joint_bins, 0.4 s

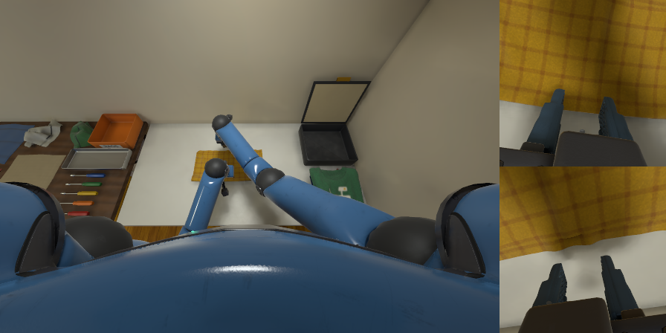R joints -35 39 54 -8 -83 -144, 601 113 57, 23 -1 -97, 1 100 -1, 41. L joints -20 -9 122 -6 -93 19, 427 113 69, 35 -2 -93, 0 -100 2, 42. Torso joints 670. Base. Head 0 63. Camera 92 0 796, 46 0 -89, 0 -100 0

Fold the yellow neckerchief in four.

128 126 132 128 126 128 112 127 127 130 128 128 129 113 128 128 128 128 128 128
